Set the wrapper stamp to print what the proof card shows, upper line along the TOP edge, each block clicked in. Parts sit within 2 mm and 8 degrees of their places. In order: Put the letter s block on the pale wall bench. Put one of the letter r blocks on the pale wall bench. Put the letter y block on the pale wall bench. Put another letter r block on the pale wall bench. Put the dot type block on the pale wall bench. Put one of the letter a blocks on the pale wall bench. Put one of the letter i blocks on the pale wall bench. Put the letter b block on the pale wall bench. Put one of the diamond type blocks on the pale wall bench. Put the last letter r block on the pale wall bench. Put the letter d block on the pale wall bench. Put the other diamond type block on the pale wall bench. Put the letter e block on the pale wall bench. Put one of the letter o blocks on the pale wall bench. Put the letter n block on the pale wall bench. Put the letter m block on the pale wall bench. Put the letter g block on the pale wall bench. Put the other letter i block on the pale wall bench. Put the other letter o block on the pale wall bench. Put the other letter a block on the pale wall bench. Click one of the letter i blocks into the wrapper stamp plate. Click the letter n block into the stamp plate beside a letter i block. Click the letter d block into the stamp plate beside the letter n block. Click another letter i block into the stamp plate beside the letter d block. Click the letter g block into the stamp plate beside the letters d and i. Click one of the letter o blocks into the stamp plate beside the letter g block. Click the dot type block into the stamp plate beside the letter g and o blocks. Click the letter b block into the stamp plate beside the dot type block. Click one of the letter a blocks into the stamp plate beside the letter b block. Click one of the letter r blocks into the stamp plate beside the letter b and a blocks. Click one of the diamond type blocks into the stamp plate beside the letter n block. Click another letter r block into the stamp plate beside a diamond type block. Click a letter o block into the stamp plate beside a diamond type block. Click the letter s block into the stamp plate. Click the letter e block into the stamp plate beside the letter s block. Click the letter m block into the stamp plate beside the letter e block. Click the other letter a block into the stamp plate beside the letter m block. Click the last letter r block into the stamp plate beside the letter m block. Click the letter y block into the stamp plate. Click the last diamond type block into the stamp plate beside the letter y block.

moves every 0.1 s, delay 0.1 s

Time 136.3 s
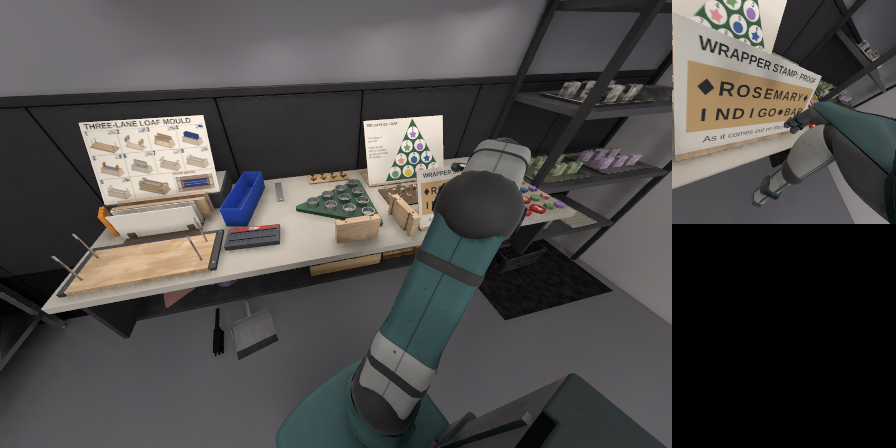C540 R612608405500600500560500580096t515488623i521606624m504606625e546544308 E469541

hold
Rm500498500
Ri498500500m500481499
Ri496500500m500456485
Ri495500500m501444462
Rm502457456
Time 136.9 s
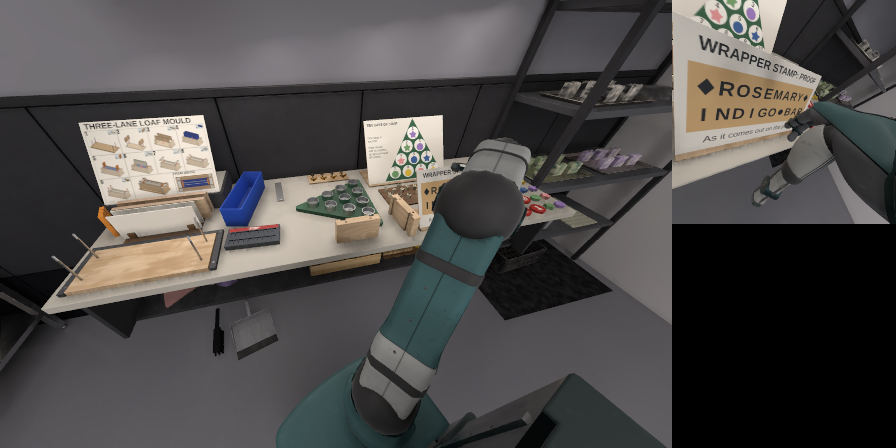C540 R612608405500600500560500580081t515488623i518606624m504563611e546544308 E469541

Ri498500500m502481468
hold
Rm501498493
Rm500500495
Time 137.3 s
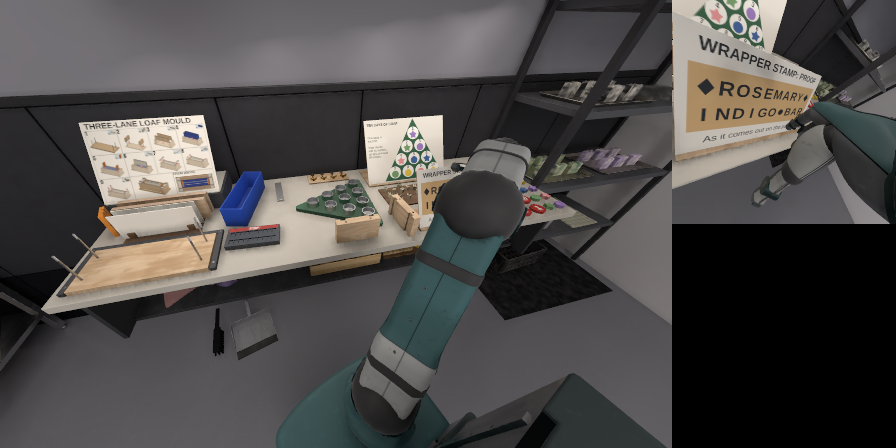C540 R612608405500600500560500580072t515488623i516605624m506543578e546544308 E469541

R494499498499500501500
R484499495499500503500
R472499492498500505500
R463500490496500507500
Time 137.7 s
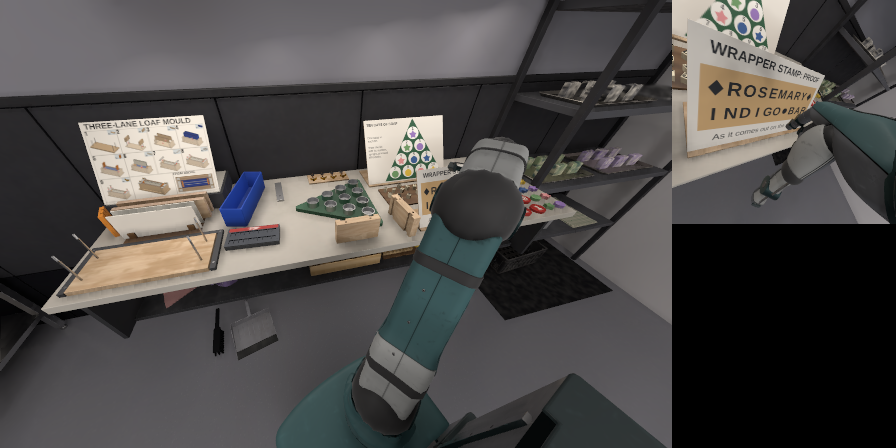C540 R605608403496600498560504580072t515488623i516605624m506544575e543542306 E469541

R456504488495500508500
R452508487495500508500
R451511487494500508500
R450514488493500508500
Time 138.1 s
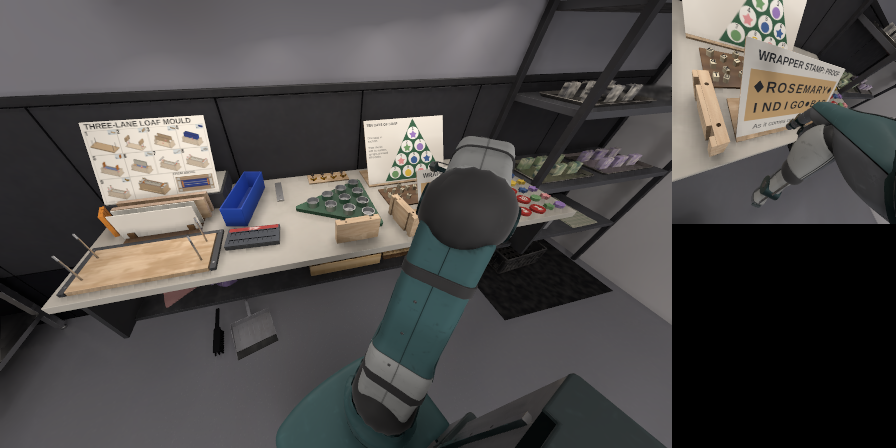C540 R583612395483598490558519579072t515488623i516605624m506544575e536539300 E469541

R451517489493499508500
R452520488493499507500
R455521489494499506500
R461521491494498505500
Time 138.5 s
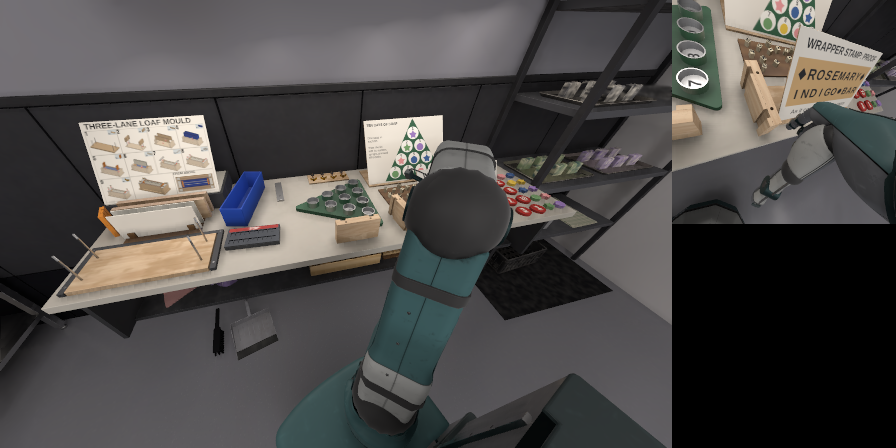C540 R565619390475595481555530578072t515488623i516605624m506544575e531537297 E469541

R468519493495498504500
R475516495496499503500
R482511497497499502500
R487509498
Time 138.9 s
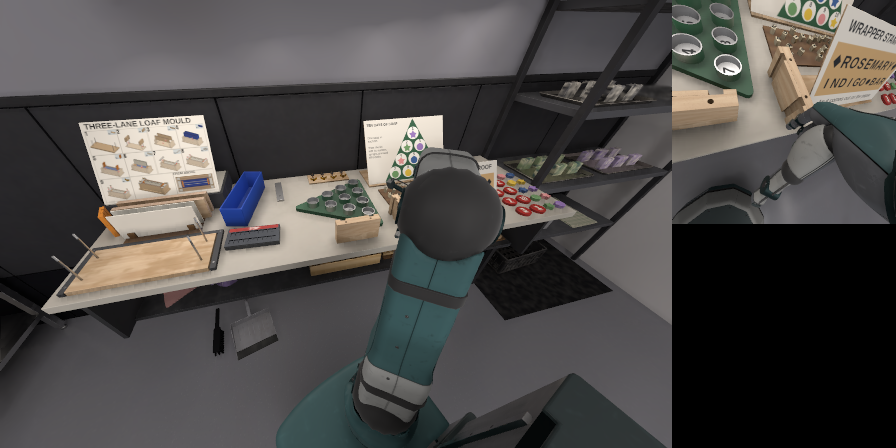C540 R554626387472593475552537577072t515488623i516605624m506544575e530537297 E469541

R489507498499500501500
R492505498499500501500
R495503499
hold
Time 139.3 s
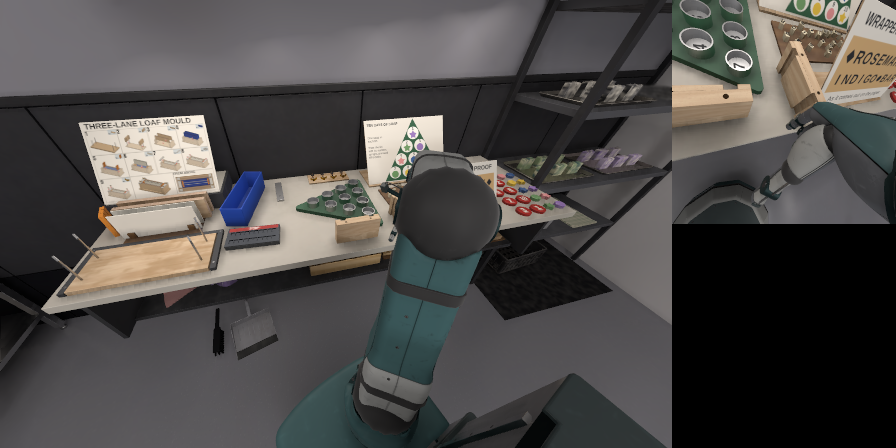C540 R551628386471592473552538576072t515488623i516605624m506544575e529537297 E469541

hold
hold
R500499500
R500496500e500496501
R500492500e500492501
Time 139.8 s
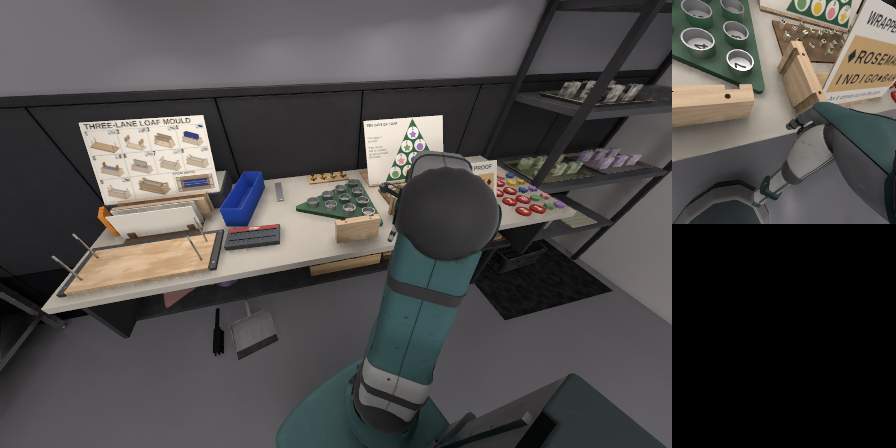C540 R550628386471592473552539576072t515488623i516605624m506544575e529537297 E469541

R500489500e500488501
R500486500e500485501
R500482500e500482501
R500479500e500480500
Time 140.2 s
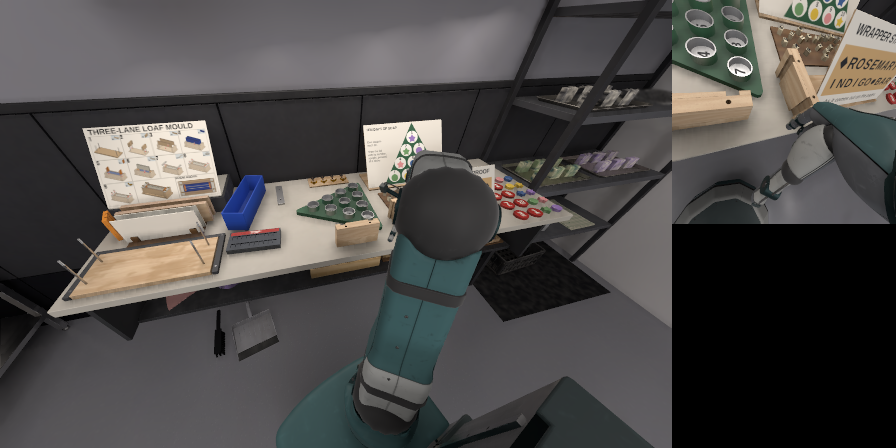C540 R550628386471592473552539576072t515488623i516605624m506544575e529538297 E469541

R500475500e500479500
R500473500e500479499
R500477500e500480500
R500480500e500480501
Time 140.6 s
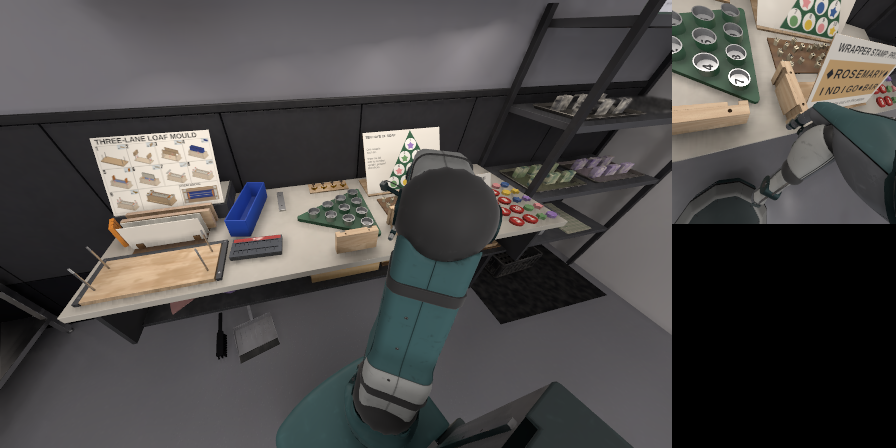C540 R550626386471592474552538576072t515488623i516605624m506544575e529537296 E469541

R500479500e500480501
R500480500e500480501
R500480500e500480501
R500479500e500480501
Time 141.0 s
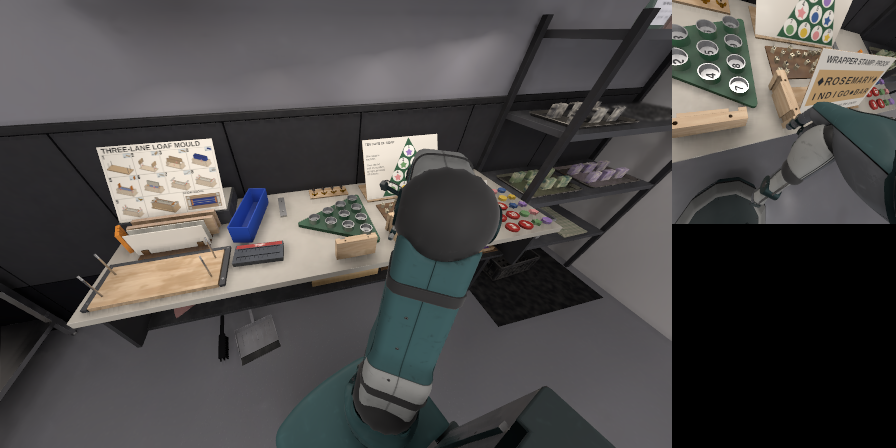C540 R550627386471592473552539576072t515488623i516605624m506544575e529538296 E469541

R500480500e500480501
R500481500e500480501
R500480500e500480501
R500480500e500480501
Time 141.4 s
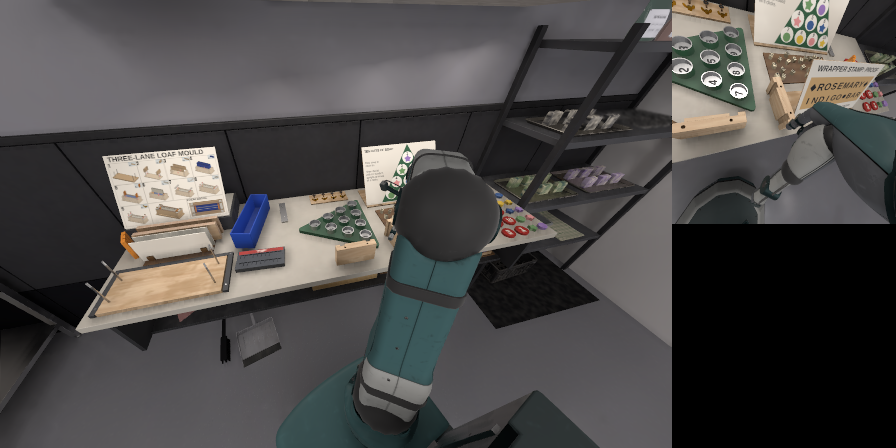C540 R550627386471592473552539576072t515488623i516605624m506544575e529537296 E469541

R500480500e500480501
R500479500e500480500
R500479500e500480500
R500480500e500480501
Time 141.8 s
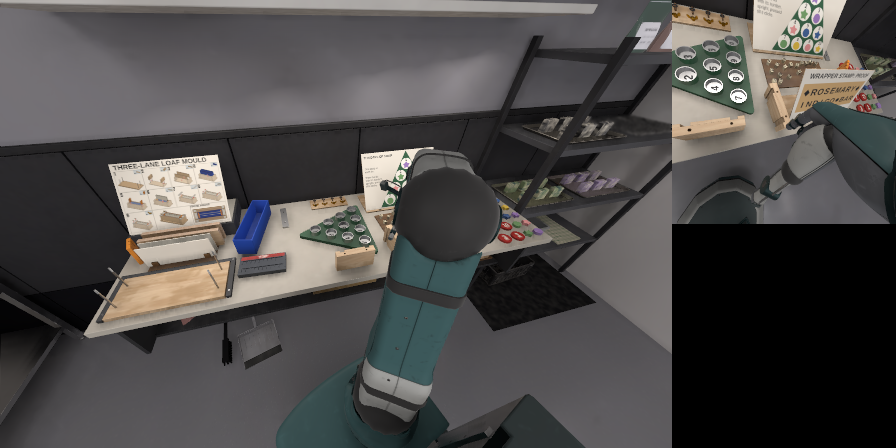C540 R550626386471592474552539576072t515488623i516605624m506544575e529537296 E469541

R500481500e500480501
R500480500e500480501
R500480500e500480501
R500479500e500480500
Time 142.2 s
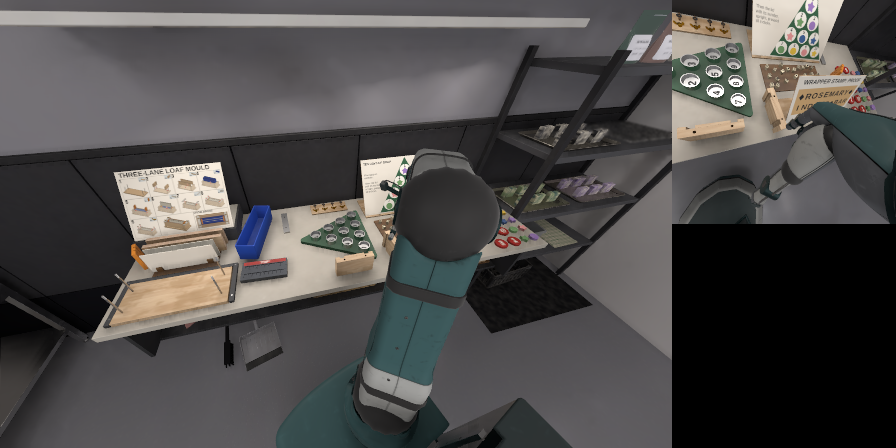C540 R550627386471592473552539576072t515488623i516605624m506544575e529538297 E469541

R500480500e500480501
R500480500e500480501
R500480500e500480501
R500480500e500480501
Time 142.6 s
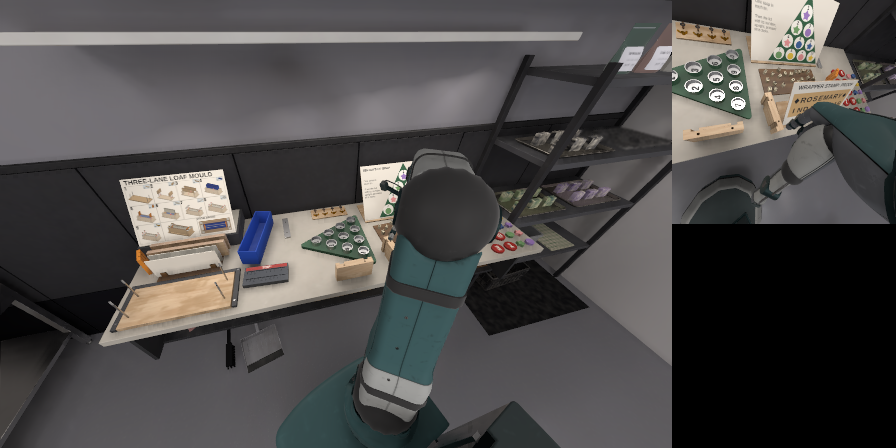C540 R550627386471592473552539576072t515488623i516605624m506544575e529537297 E469541

R500480500e500480500
R500479500e500480500
R500480500e500480500
R500480499e500480500
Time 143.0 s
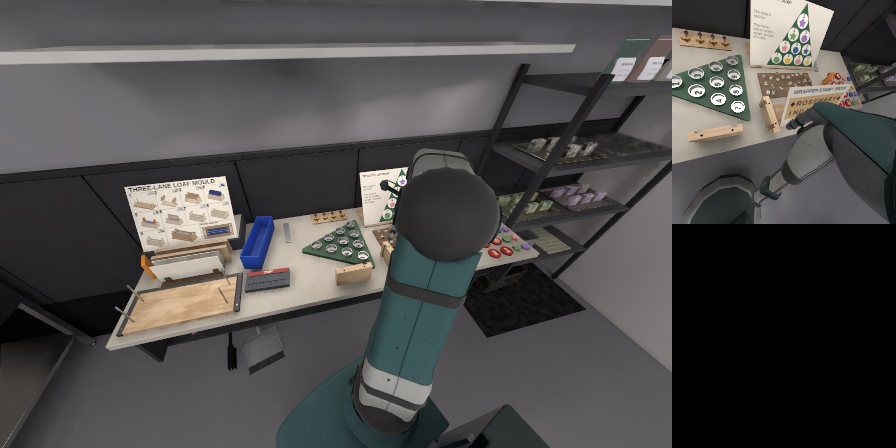C540 R550627386471592474552539576072t515488623i516605624m506544575e529538297 E469541

R500481499e500480501
R500480500e500480501
R500482500e500480502
R500485500e501480503
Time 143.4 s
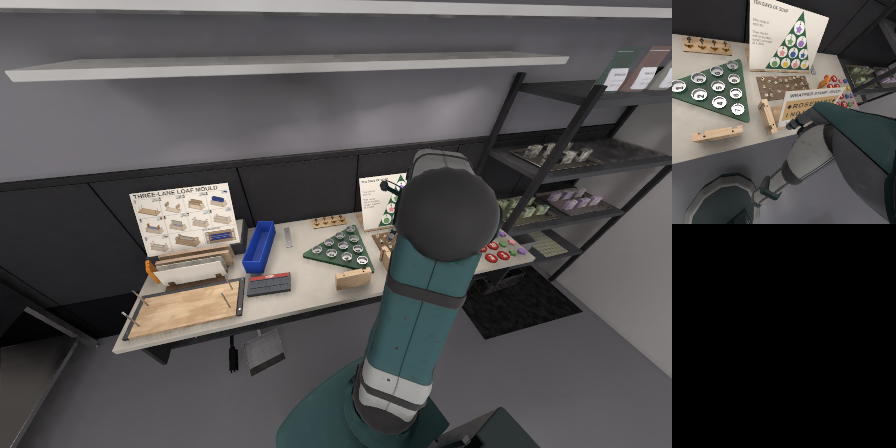C540 R550627386471592473552539576072t515488623i516605624m506544575e529537297 E469541

R500488500e501484502
R500492500e500491501
R500496500e500496501
hold
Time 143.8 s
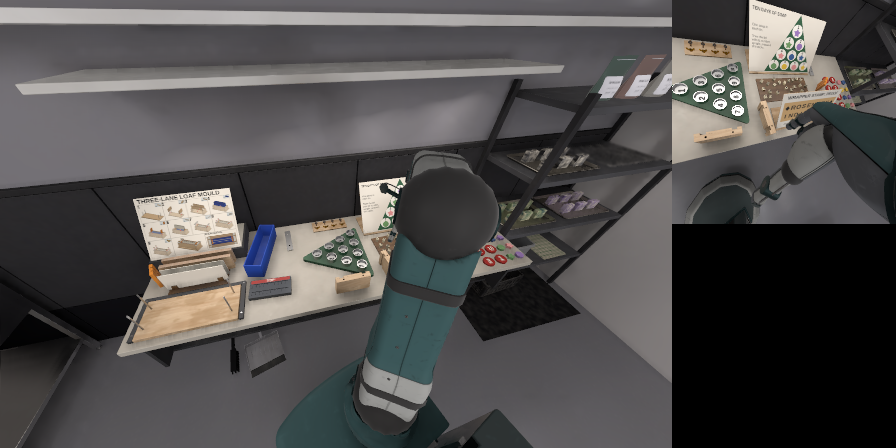C540 R550629386471592473552539576072t515488623i516605624m506544575e529537297 E469541

hold
hold
B500500498
B500500493
B500500485
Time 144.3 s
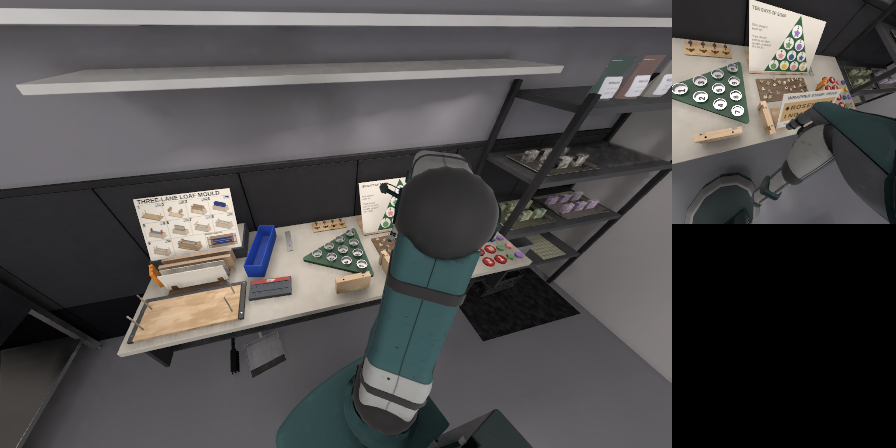C540 R550629386471592473552539576072t515488623i516605624m506544575e529537297 E469541

B500500476
B500500469
B500500462
B500500456
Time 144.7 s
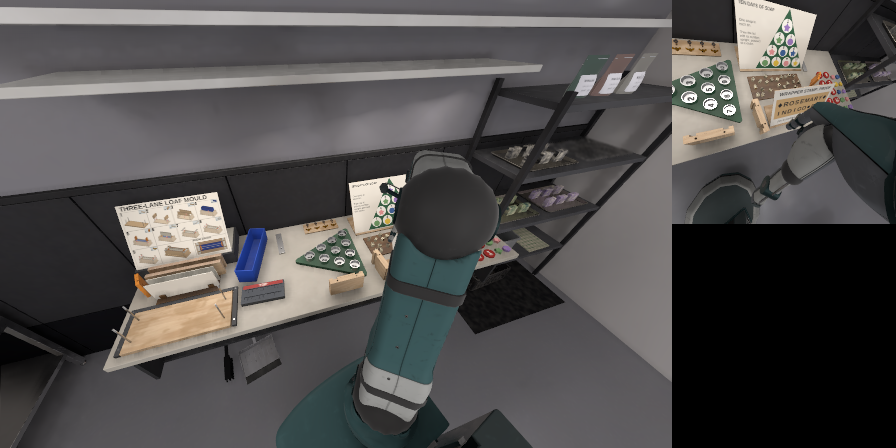C540 R550629386471592473552539576072t515488623i516605624m506544575e530537297 E469541

R501499500 B500500449
B500500444
R501500500 B500500439
B500500433
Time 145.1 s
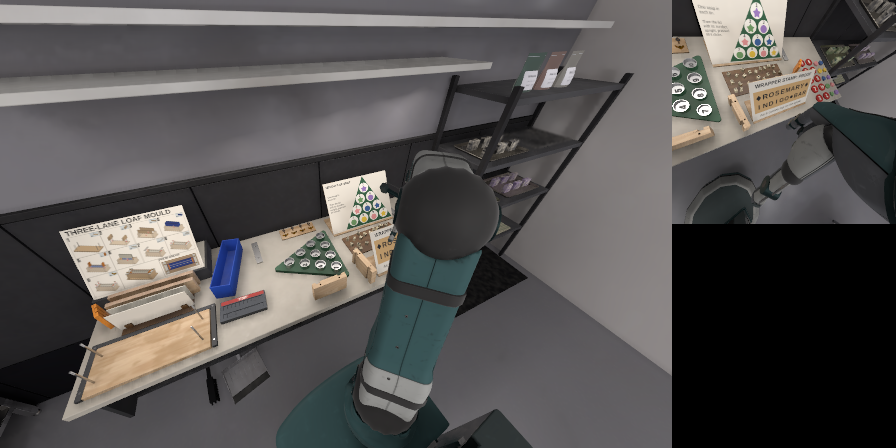C540 R551628386471592473552539576072t515488623i516605624m506544575e530537297 E469541

B500500428
B500500425
B500500423
B500500420
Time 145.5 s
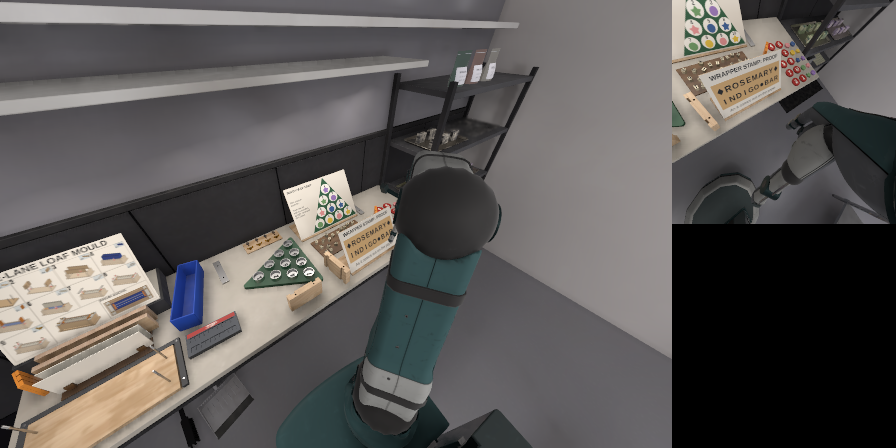C540 R551629386471592473552539576072t515488623i516605624m506544575e530537297 E469541

B500500419
B500500418
B500500417
B500500417
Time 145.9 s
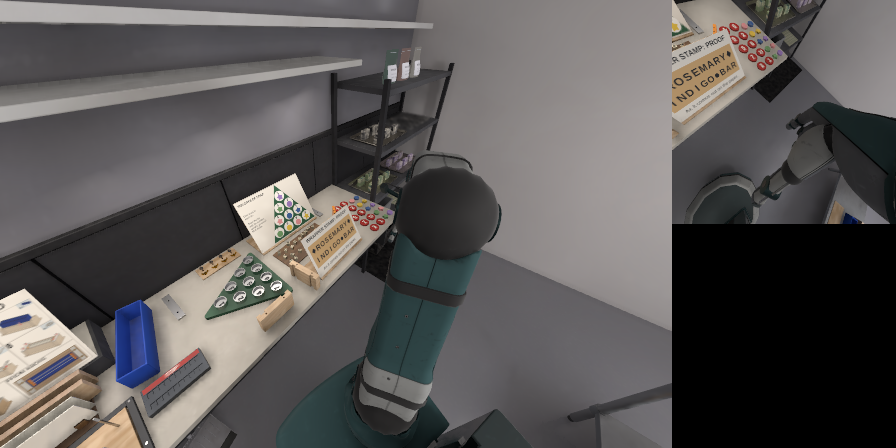C540 R551629386471592473552539576072t515488623i516605624m506544575e529537297 E469541

B500500418
B500500420
B500500423
B500500426
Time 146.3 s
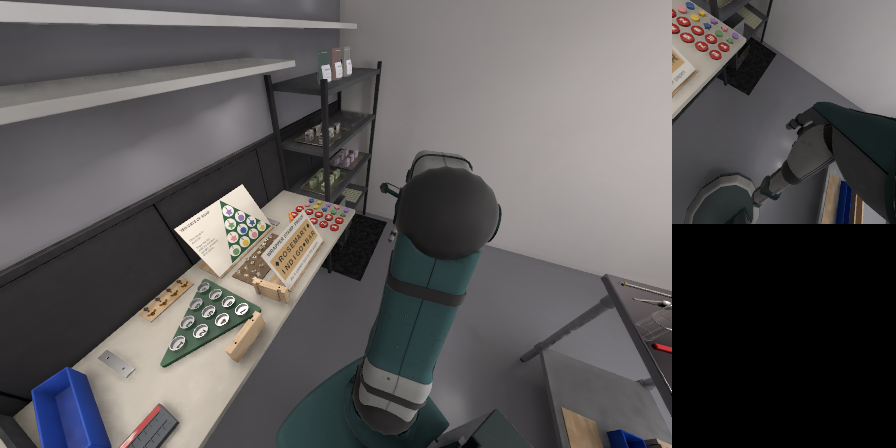C540 R551629386471592473552539576072t515488623i516605624m506544575e530537297 E469541

B500500430
B500500434
B500500439
B500500445
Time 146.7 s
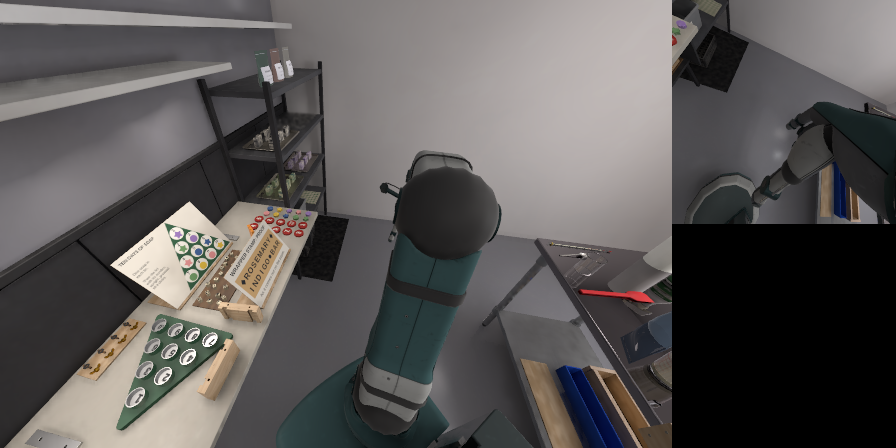C540 R551629386471592473552539576072t515488623i516605624m506544575e530537297 E469541

B500500451
B500500457
B500500464
B500500472
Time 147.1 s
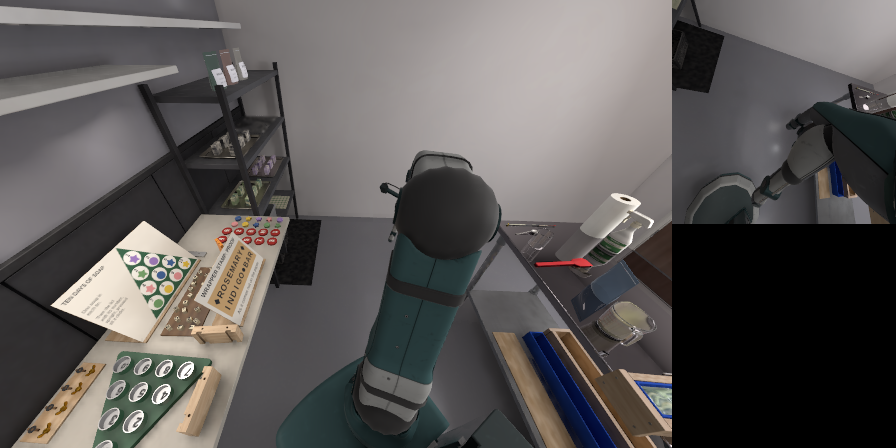C540 R551629386471592473552539576072t515488623i516605624m506544575e529537297 E469541

R499500500 B500500479
B500500486
hold
B503500503
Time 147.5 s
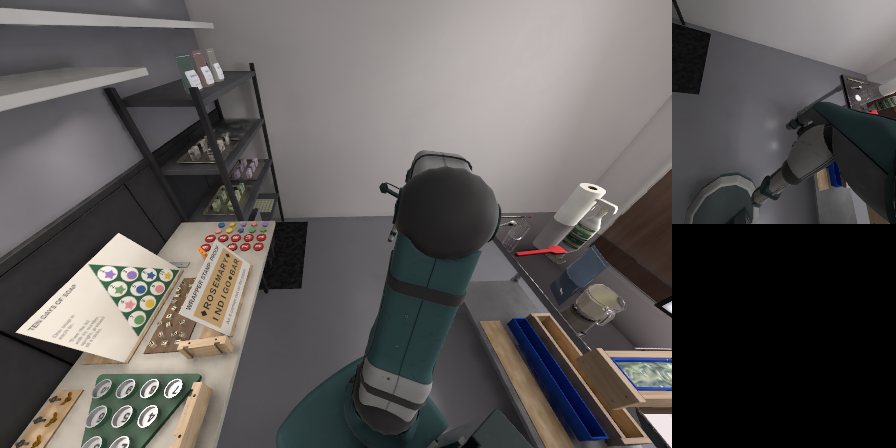C540 R550629386471592474552539576072t515488623i516605624m506544575e529537297 E469541

B509500513
R499500501 B517500523
B524501533
R498500501 B531501543
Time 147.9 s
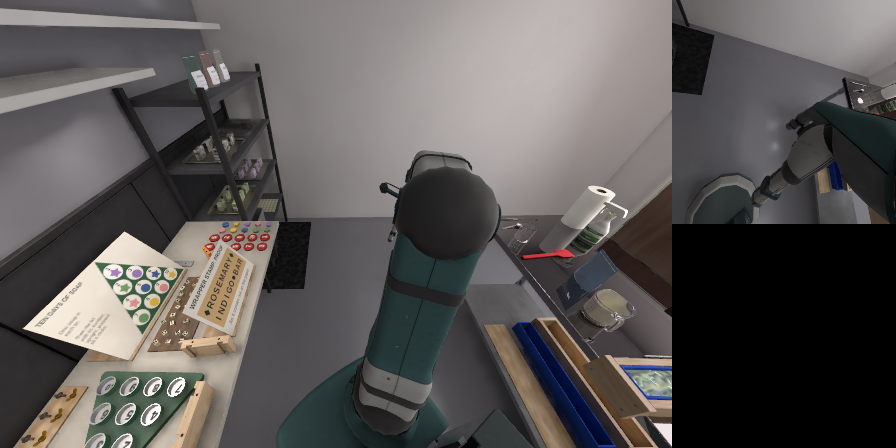C540 R550628386471592474552538576072t515488623i516605624m506544575e527537299 E469541

B537502551
R499500500499499500500 B543502559
B548503564
R499501502500500500500 B552503570
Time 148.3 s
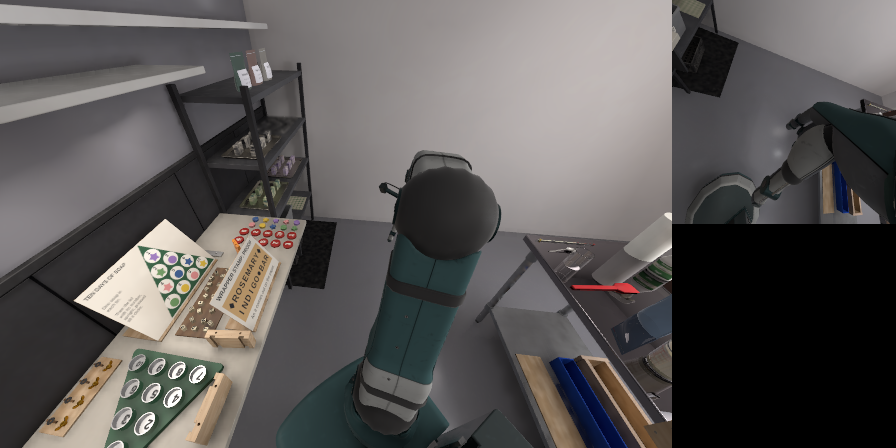C540 R550628386471592473551539577072t515488623i516605624m506544575e529537298 E469541

R498500501 B554504574
B557504578
B558504578
B558504578
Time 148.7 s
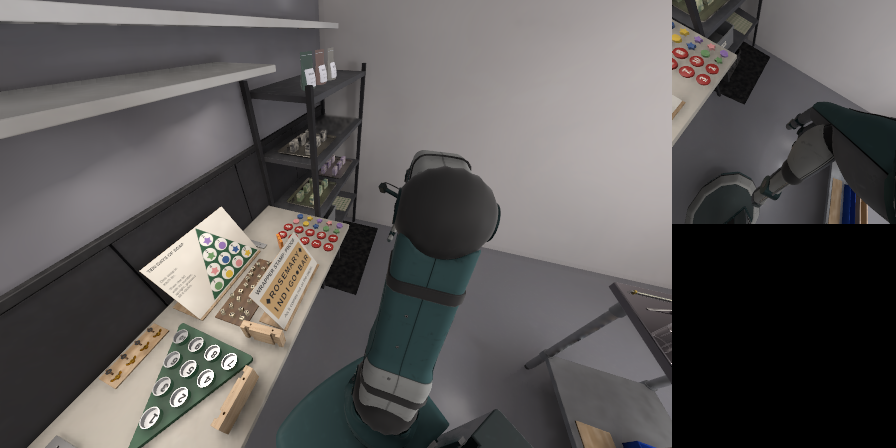C540 R550628386471592473551539577072t515488623i516605624m506544575e526537300 E469541

B557505578
B556504576
B553504569
B549504565
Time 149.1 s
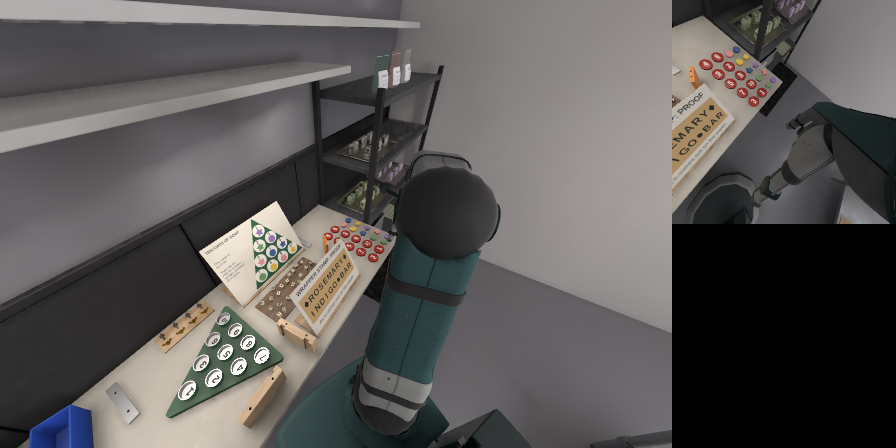C540 R550628386471592473551539576072t515488623i516605624m506544575e527537299 E469541

B544503560
B539503551
R501500499 B533502543
B526502533
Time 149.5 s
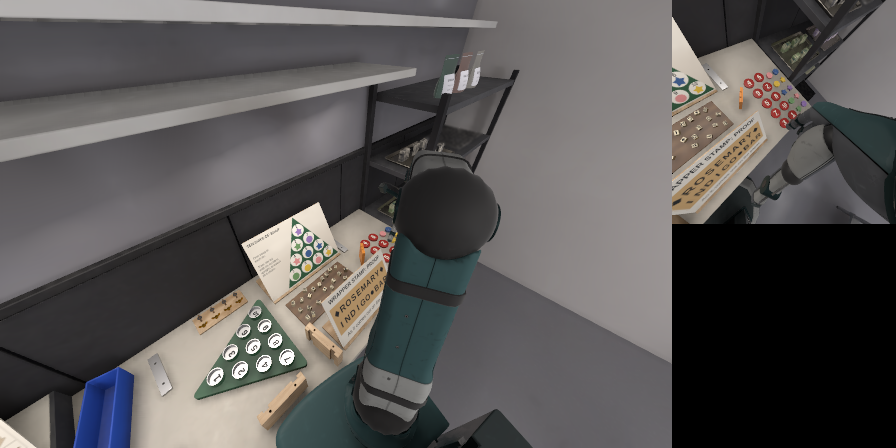C540 R550629386471592473551539577072t515488623i516605624m506544575e528537298 E469541

R501499499 B519501524
B511501515
R501499499
hold
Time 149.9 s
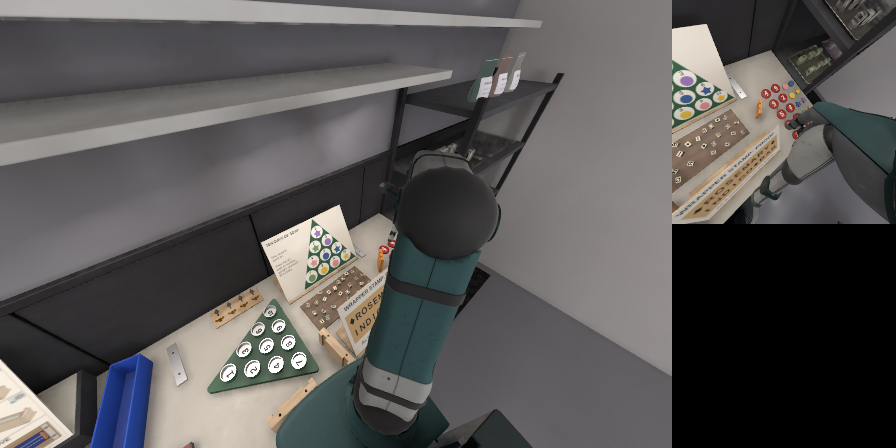C540 R550628386471592473551539576072t515488623i516605624m506544575e530537297 E469541

R501500499
hold
hold
hold
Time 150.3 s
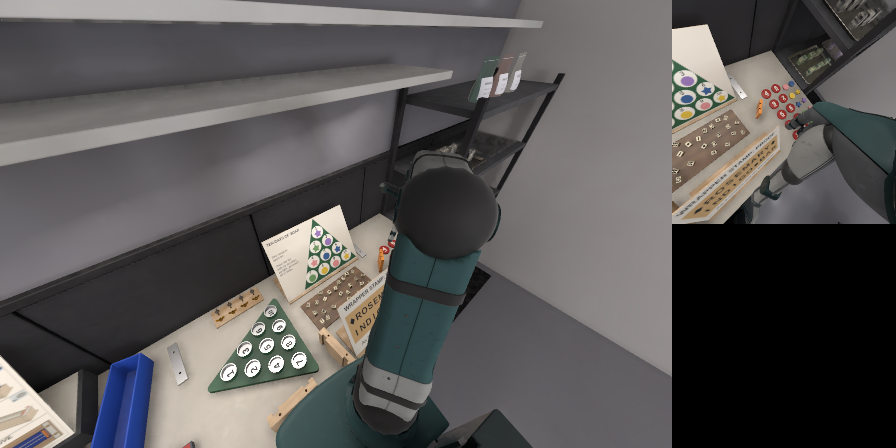C540 R550629386471592473551539576072t515488623i516605624m506544575e529537297 E469541

hold
hold
B500500500
E510510
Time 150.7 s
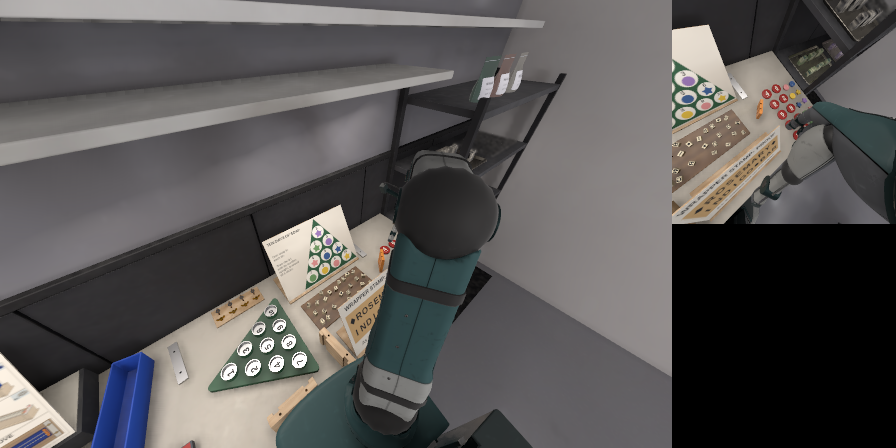C540 R550629386471592473551539576072t515488623i516605624m506544575e529537297 E469541

E536534
E567564
E591587
E595591
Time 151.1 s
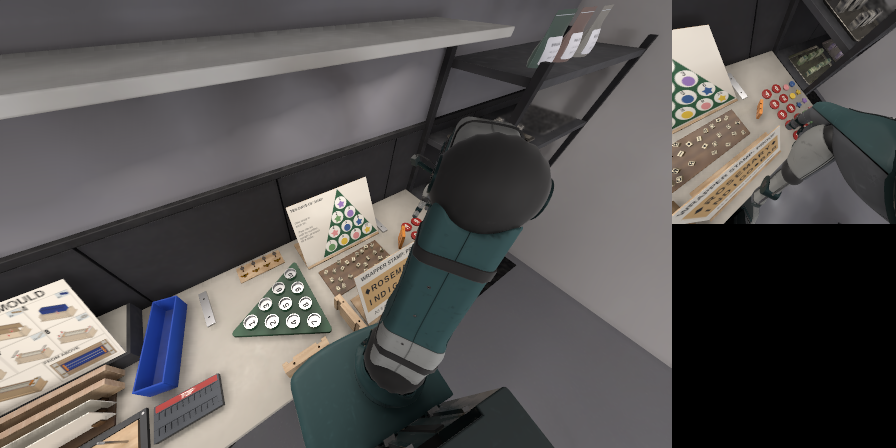C553 R585624374466592480567539563072t515488623i516605624m506544575e544533292 E482553

E577574
hold
hold
hold
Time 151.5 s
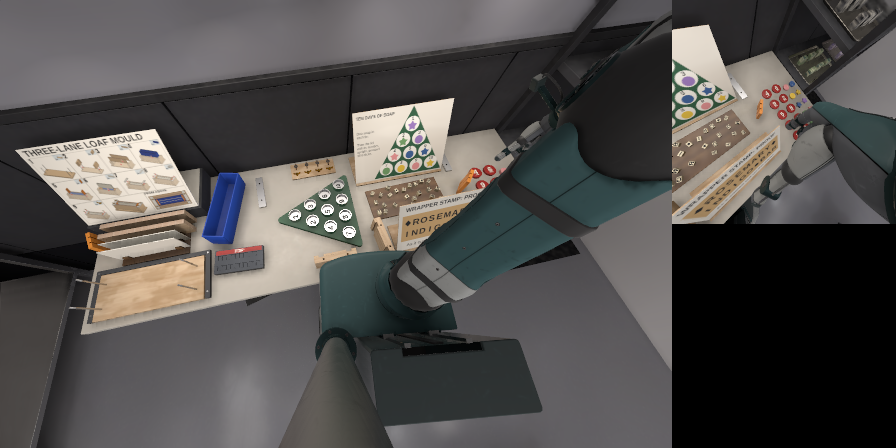C567 R619620352462592490581539543072t515488623i516605624m506544575e558529283 E497568

hold
hold
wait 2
R494508502499500502500t500509501i499491501
R486516505497501504500t500512501i499489501
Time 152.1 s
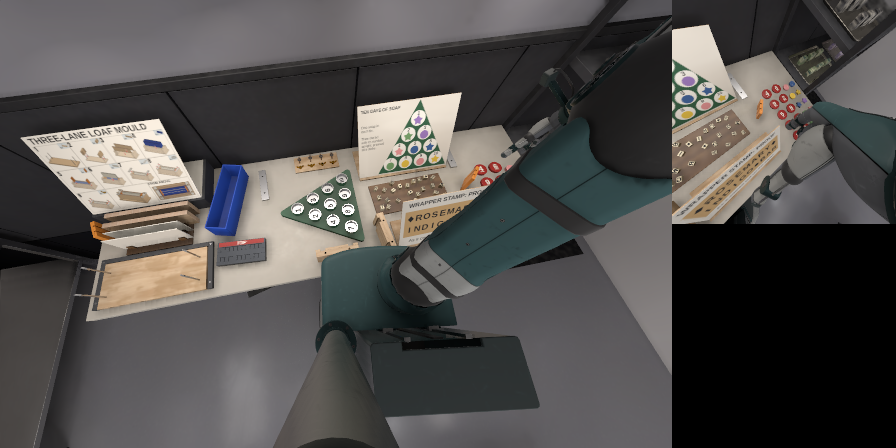C568 R619621351461591489581540542069t515489624i516603624m506544575e559529284 E497568

R480526507496501506500t500513501i500487501
R477534508495501506500t500512500i500487500
R475540509495500506500t500513500i500487500
R474543509494500506500t500513500i500488500
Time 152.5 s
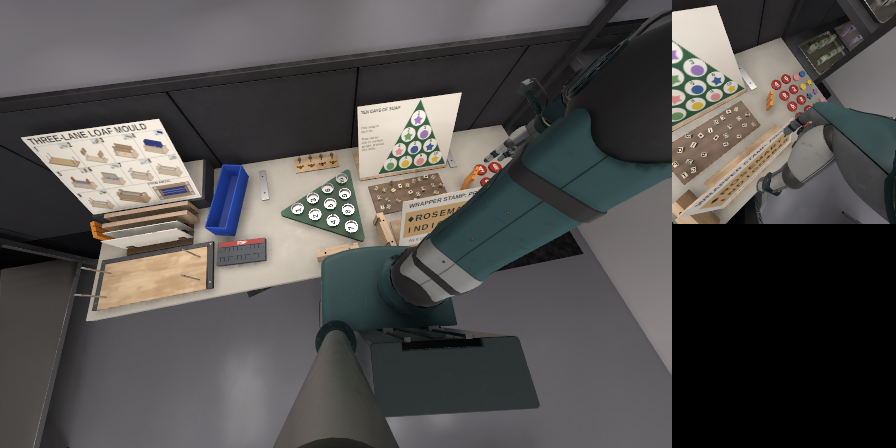C568 R610633354453587485578549539047t515504624i515588625m506544575e563531290 E497568

R475545509494501506500t500512500i500488500
R476546509494501505500t500511500i500489500
R476547508494500505500t500509500i500495500
R477547507494500504500t500502500i500496500
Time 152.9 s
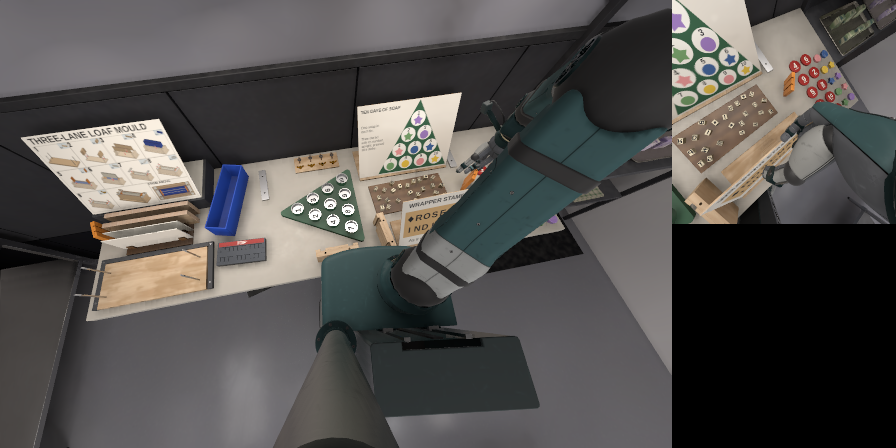C568 R599652357446581477574559533025t515518624i515574625m506544574e568537303 E497568

R479547507494500504500t500502500
R480546507495500503500t500502500i500496500
R483542506496500502500t501512498i501487498m500500497
R486536504496501502500t500504499i500496499m500500499
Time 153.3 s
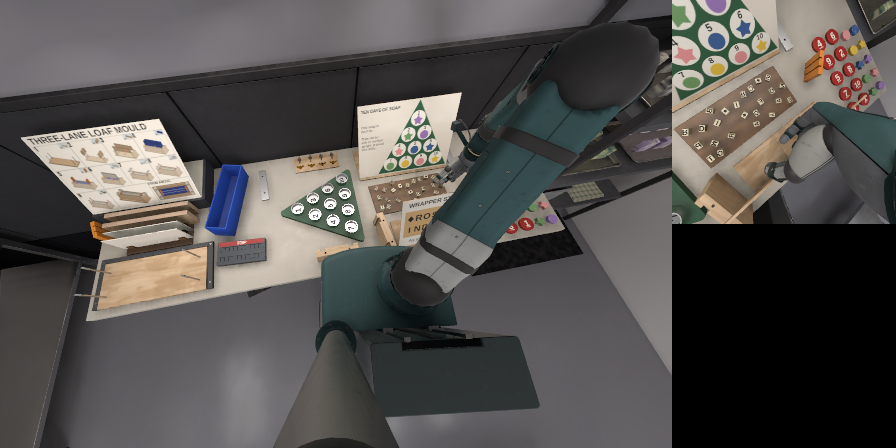C568 R589673360442575469570566528020t515522624i515570625m506544574e572548317 E497568

R489528503497501501500t500499500i500503500m500500501
R492522503498500501500m500500502
R494516502
R496513501499500500500
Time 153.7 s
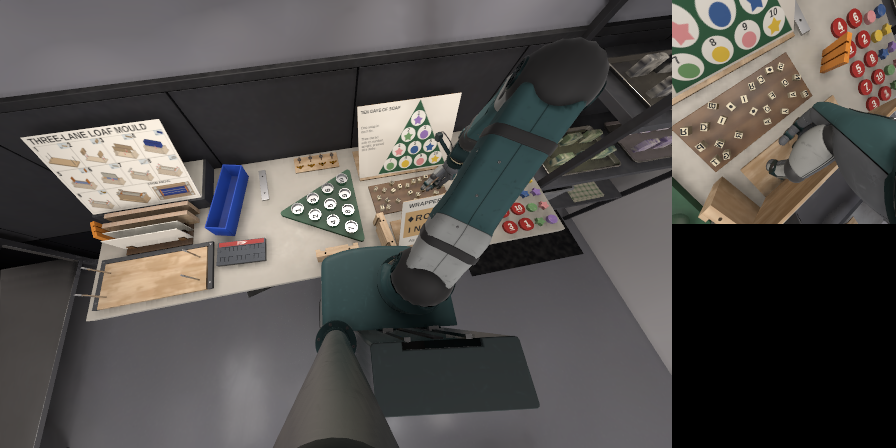C568 R585684361440572466569569524019t515523624i516570625m506544574e574554324 E497568

R497509501499500500500
R498507501
R499503501500500500500
R500501500
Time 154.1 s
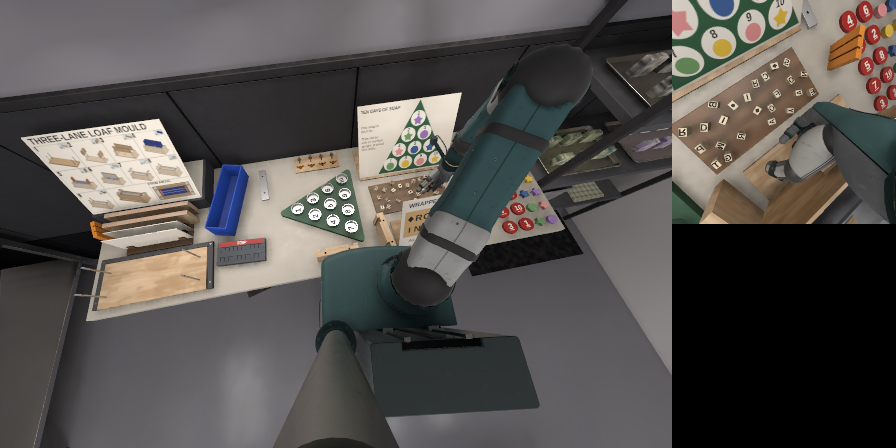C568 R583688362440572465568569524020t515523624i516571625m506544574e574557326 E497568

hold
hold
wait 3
R504500505502498499500
R509500512505495498500
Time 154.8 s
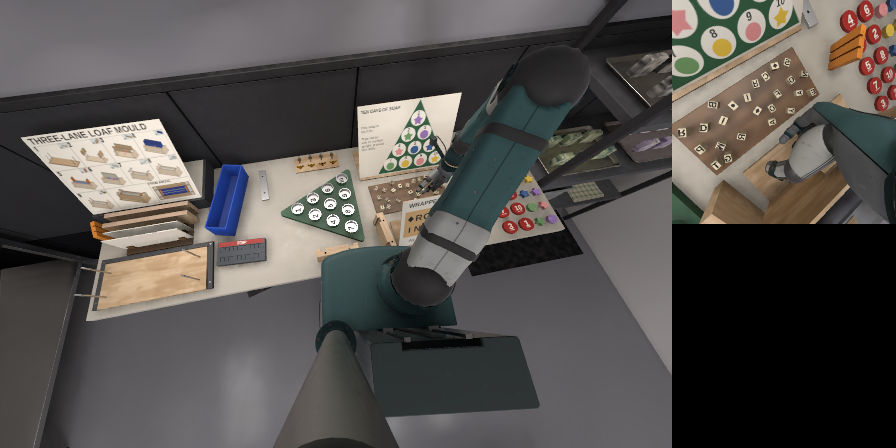C568 R584688362440573466568568525020t515523624i516571625m506544574e574557326 E497568

R514502518507493497500
R518504523510491495500
R521507526511490494500
R522509528511489493500
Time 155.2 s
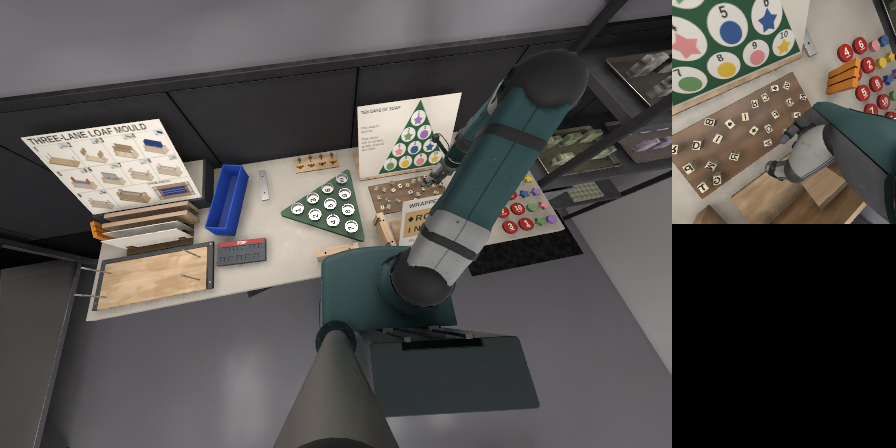C568 R593691374451581469568558545020t515523624i516571625m506544574e576560327 E497568

R522512528511489493500
R522513528511489492500
R521515528511489491500
R520517527511489491500
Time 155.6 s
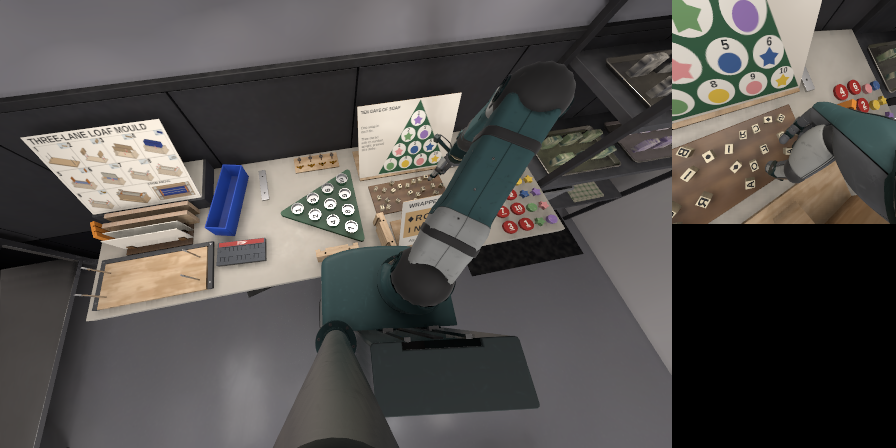C568 R602696385464590475564544563020t515523624i516571625m506544574e579566331 E497568

R518517524509491492500
R516517520508493493500
R512517514506494494500
R508516510504496496500
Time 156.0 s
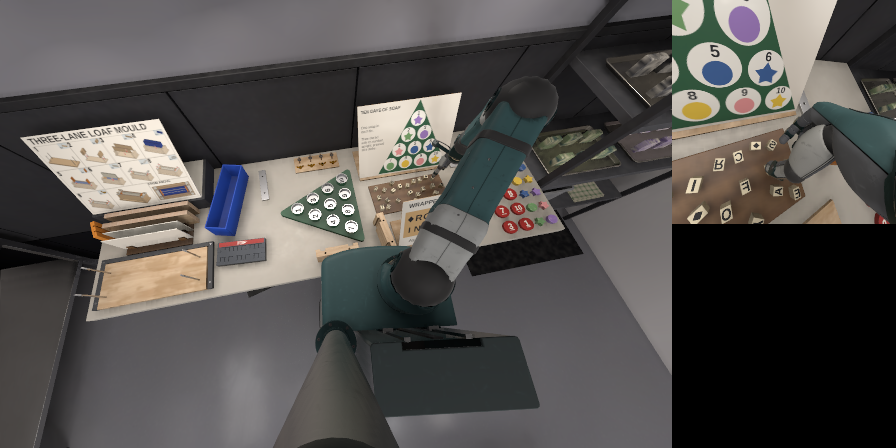C568 R609704394476595481560530574020t515523624i516571625m506544574e581574335 E497568

R504514506503498497500
R502511503
R501509501501499499500
R501507500
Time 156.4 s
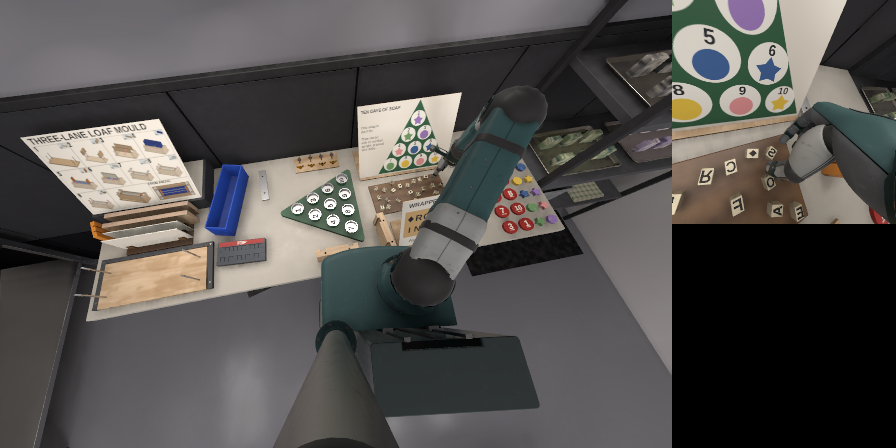C568 R611710396479596483559526577020t515523624i516571625m506544574e583579337 E497568

R500504500
hold
hold
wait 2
R500507501500499500500t500504500i500497500
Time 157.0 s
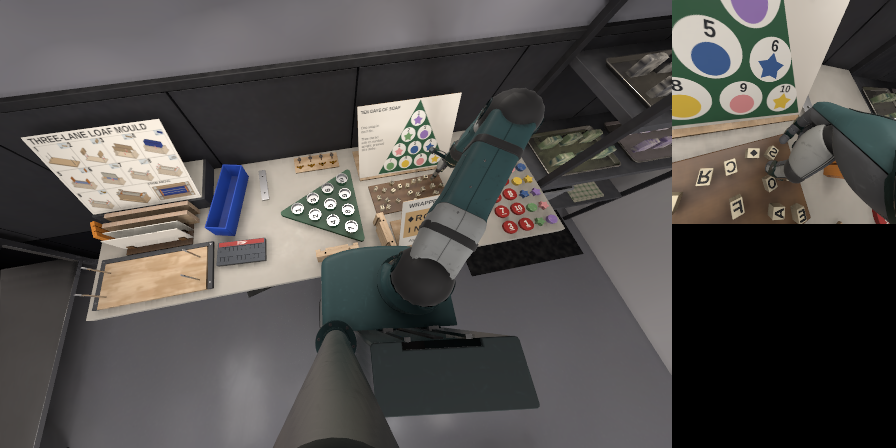C568 R611710396479596483559526577020t515523624i516571625m506544574e583580337 E497568

R500513502t501517496i501485496m500500498
R500514502500499500500t500506499i500495499m500500499
R500511500t501518495i502483495m500500498
R500508500t500499501i500501501m500500501
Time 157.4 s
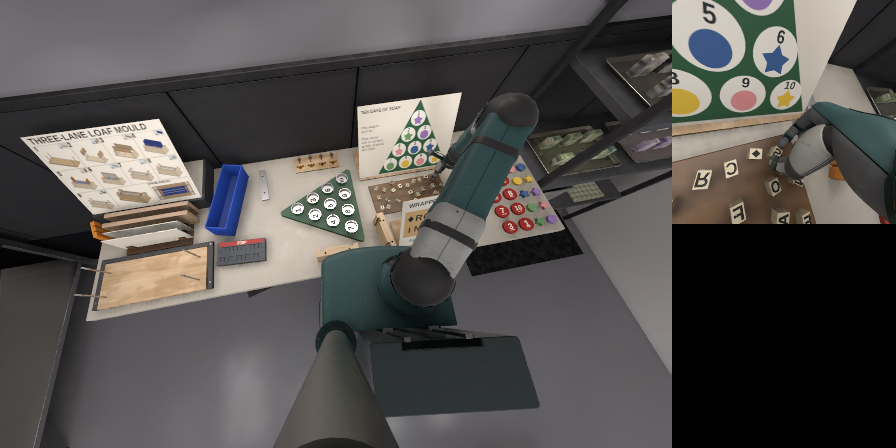C568 R611715397480596483558526577005t516532622i516562623m506544573e583584338 E497568

R499509499m500500499
Rt499492502i498509503m500500502
Rt499492502m500500501
R501503500500500500500i499506501
